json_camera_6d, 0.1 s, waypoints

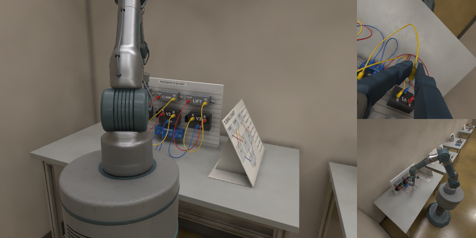R -212 -81 1279, -12 95 30, -99 -13 1, 11. Base. Camera 593, 3 -95 -31
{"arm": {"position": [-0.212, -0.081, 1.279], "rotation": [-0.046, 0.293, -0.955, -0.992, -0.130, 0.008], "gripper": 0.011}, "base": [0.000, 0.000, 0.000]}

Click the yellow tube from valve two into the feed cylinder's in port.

{"arm": {"position": [-0.222, -0.112, 1.342], "rotation": [-0.260, 0.288, -0.922, -0.963, -0.142, 0.228], "gripper": 0.008}, "base": [0.000, 0.000, 0.000]}
